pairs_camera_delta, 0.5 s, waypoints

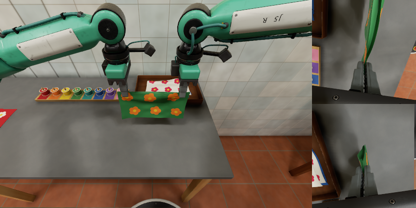R 90 -38 449, 1 70 72, -1 72 -70, 3. L -107 -40 452, 0 69 72, 0 72 -69, 3. Base. Head 0 46. Camera 516, 0 -70 -72

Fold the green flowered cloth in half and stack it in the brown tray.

R: position x=-1 y=+0 z=+0 rotation rx=+0.0 ry=+0.1 rz=-0.1 grip=-3 | L: position x=-1 y=+0 z=+1 rotation rx=+0.0 ry=+0.1 rz=-0.1 grip=-3 | base forward=+7 left=-51 turn_left=+0.0
